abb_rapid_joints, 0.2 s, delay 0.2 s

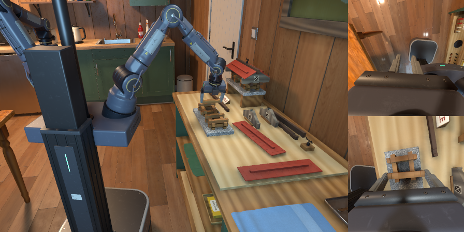R joints 47 23 -35 97 41 51 -115, 254 -601 120, 36 7 -93, 19 -98 0, 99. L joints 20 -7 9 114 -20 70 -5, 316 326 283, 0 0 -100, 0 -100 0, 29. Torso joints 539. Base. Camera -945 -525 610, 89 10 -44, 10 -99 -1
T_ROB_R: MoveAbsJ [47.0,23.0,-34.6,96.8,40.7,50.7,-114.9], vmax, fine, tool0;
T_ROB_R: g_MoveTo 99.1;
T_ROB_L: MoveAbsJ [19.6,-7.0,8.9,113.5,-19.8,70.5,-4.7], vmax, fine, tool0;
T_ROB_L: g_MoveTo 29.0;
Set_torso [539.4];
Set_base [0.0,0.0,0.0];

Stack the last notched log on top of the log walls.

T_ROB_R: MoveAbsJ [50.0,24.7,-33.0,97.8,42.1,50.3,-121.5], vmax, fine, tool0;
T_ROB_R: g_MoveTo 89.4;
